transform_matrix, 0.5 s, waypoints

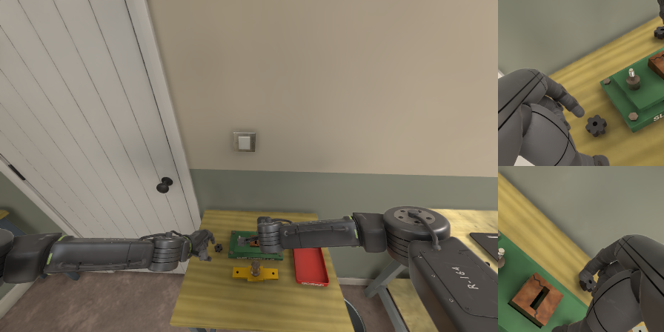R 512 -27 89, 8 0 -100, 100 3 8, 35, tips 13 6 105, 13 72 105, 5 36 63, -8 34 55, -18 33 50. L 447 144 96, 0 -31 -95, -100 1 0, 30, tips 13 -10 104, 13 -68 105, 6 -37 63, -8 -34 55, -18 -33 50. Base. Camera 141 4 672, 81 3 -59, 4 -100 0
right matrix: -0.030 0.997 0.077 0.512 1.000 0.030 0.004 -0.027 0.001 0.077 -0.997 0.089; gripper: 0.035; thumb: 0.013 0.006 0.105; index: 0.013 0.072 0.105; middle: 0.005 0.036 0.063; ring: -0.008 0.034 0.055; little: -0.018 0.033 0.050
left matrix: -0.007 -1.000 -0.001 0.447 -0.950 0.006 -0.311 0.144 0.311 -0.001 -0.951 0.096; gripper: 0.030; thumb: 0.013 -0.010 0.104; index: 0.013 -0.068 0.105; middle: 0.006 -0.037 0.063; ring: -0.008 -0.034 0.055; little: -0.018 -0.033 0.050
base: 0.000 0.000 0.000

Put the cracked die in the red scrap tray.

right matrix: 0.003 0.992 0.122 0.517 1.000 -0.003 -0.001 -0.007 -0.001 0.122 -0.992 0.071; gripper: 0.036; index: 0.013 0.073 0.106
left matrix: -0.007 -1.000 0.000 0.447 -0.951 0.007 -0.310 0.144 0.310 -0.002 -0.951 0.096; thumb: 0.013 -0.011 0.104; index: 0.013 -0.069 0.106; middle: 0.006 -0.037 0.062
